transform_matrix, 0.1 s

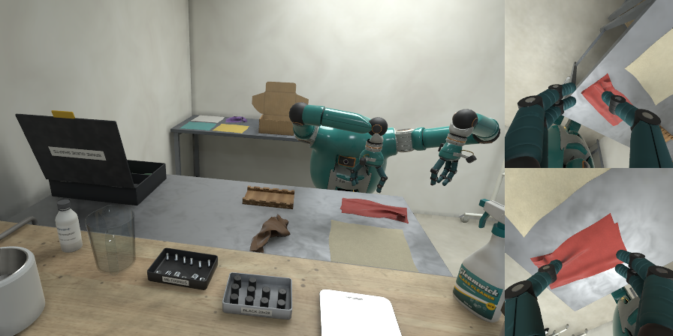R 466 17 118, 0 0 -100, -53 -85 0, 79, tips 0 -49 146, 12 48 147, -12 47 147. L 490 260 173, 0 -14 -99, 63 -77 11, 37, tips 0 28 146, 12 -27 147, -12 -27 147. Base. Camera 1698 -242 621, -92 -15 -36, -17 98 3
right matrix: 0.847 -0.532 -0.004 0.466 -0.532 -0.847 -0.001 0.017 -0.002 0.003 -1.000 0.118; gripper: 0.079; thumb: 0.000 -0.049 0.146; index: 0.012 0.048 0.147; middle: -0.012 0.047 0.147
left matrix: 0.779 0.627 0.002 0.490 0.620 -0.771 -0.144 0.260 -0.088 0.113 -0.990 0.173; gripper: 0.037; thumb: 0.000 0.028 0.146; index: 0.012 -0.027 0.147; middle: -0.012 -0.027 0.147
base: 0.000 0.000 0.000

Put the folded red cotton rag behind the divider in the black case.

right matrix: 0.877 -0.480 -0.002 0.462 -0.480 -0.877 0.002 0.024 -0.003 -0.001 -1.000 0.114; gripper: 0.080; middle: -0.012 0.048 0.147
left matrix: 0.688 0.726 0.009 0.488 0.720 -0.682 -0.128 0.261 -0.086 0.095 -0.992 0.174
